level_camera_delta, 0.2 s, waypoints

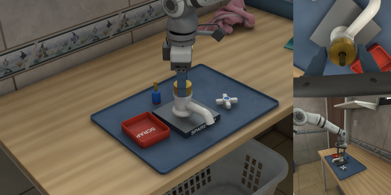R 55 599 975, 0 100 0, -12 0 -99, 53. Camera 698, -3 54 84, 100 6 0

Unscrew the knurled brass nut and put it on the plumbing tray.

R500500500500557500500
